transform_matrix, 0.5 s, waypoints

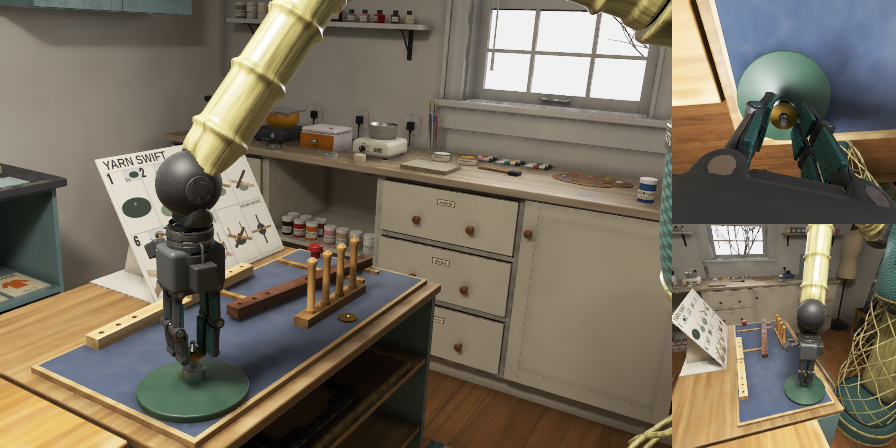R 784 103 92, 0 0 -100, -61 -80 0, 33. Base. Camera 376 867 525, 25 -93 -28, -96 -27 4
matrix: 0.796 -0.606 -0.002 0.784 -0.606 -0.796 0.002 0.103 -0.002 0.000 -1.000 0.092; gripper: 0.033
base: 0.000 0.000 0.000

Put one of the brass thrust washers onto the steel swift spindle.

matrix: 0.796 -0.606 -0.002 0.783 -0.606 -0.796 0.001 0.103 -0.002 0.000 -1.000 0.080; gripper: 0.025
